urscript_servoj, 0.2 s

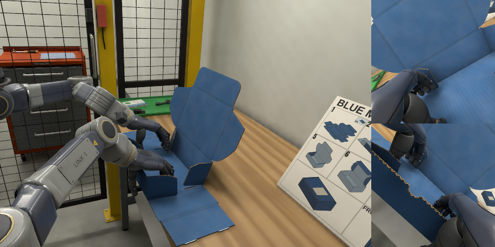R joints 37 93 -86 104 61 -63 52, 527 -57 861, 11 4 -99, 92 38 12, 76, tips 15 1 124, 21 92 125, 4 93 124, -12 92 122, -27 92 108. L joints 34 87 -82 103 41 -83 85, 564 99 876, 24 -11 -97, -95 -24 -21, 61, tips 15 -9 124, 21 -84 126, 4 -85 126, -13 -85 122, -27 -87 109. Torso joints 403. Base. Camera 453 -671 1321, 24 88 -40, 97 -24 6
servoj([0.6489, 1.6252, -1.5039, 1.8148, 1.0608, -1.0987, 0.9057]) # right
rq_move(52) # right
set_thumb([0.015, 0.001, 0.124]) # right
set_index([0.021, 0.092, 0.125]) # right
set_middle([0.004, 0.093, 0.124]) # right
set_ring([-0.012, 0.092, 0.122]) # right
set_little([-0.027, 0.092, 0.108]) # right
servoj([0.5921, 1.5169, -1.4288, 1.8062, 0.7220, -1.4537, 1.4750]) # left
rq_move(94) # left
set_thumb([0.015, -0.009, 0.124]) # left
set_index([0.021, -0.084, 0.126]) # left
set_middle([0.004, -0.085, 0.126]) # left
set_ring([-0.013, -0.085, 0.122]) # left
set_little([-0.027, -0.087, 0.109]) # left
set_torso([0.403])
set_base([0.000, 0.000, 0.0000])

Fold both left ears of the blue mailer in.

servoj([0.6324, 1.6183, -1.5216, 1.7834, 1.0977, -1.1112, 0.8814]) # right
rq_move(55) # right
set_thumb([0.016, 0.001, 0.124]) # right
set_index([0.021, 0.092, 0.126]) # right
set_middle([0.004, 0.092, 0.126]) # right
set_ring([-0.012, 0.093, 0.122]) # right
set_little([-0.027, 0.094, 0.108]) # right
servoj([0.5925, 1.5181, -1.4241, 1.8026, 0.7319, -1.4558, 1.4693]) # left
rq_move(72) # left
set_thumb([0.016, -0.004, 0.124]) # left
set_index([0.022, -0.090, 0.125]) # left
set_middle([0.004, -0.089, 0.126]) # left
set_ring([-0.013, -0.089, 0.122]) # left
set_little([-0.027, -0.091, 0.108]) # left
